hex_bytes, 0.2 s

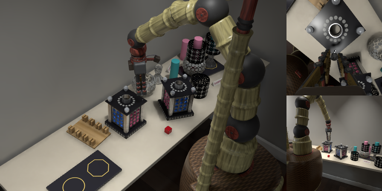R 45 1068 1296, 11 99 1, -12 0 99, 21. Base. Camera 2056, 3 65 76, 100 -5 0

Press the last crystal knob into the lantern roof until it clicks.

7EB80A8A2800800800FFF800800800
